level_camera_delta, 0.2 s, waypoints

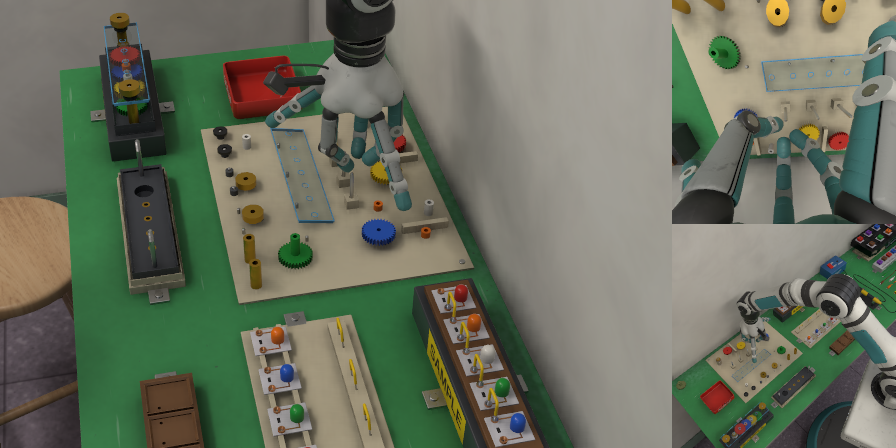R 33 821 1059, 0 100 0, 71 0 71, 15, tips 0 -16 147, 113 -37 129, 9 12 146, -9 12 146, -113 -37 129. Base. Camera 904, 1 66 75, 100 -1 0

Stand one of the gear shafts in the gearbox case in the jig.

R495520505500500500501t500500499i500500500m500500500r500500500l500500500 B500500500
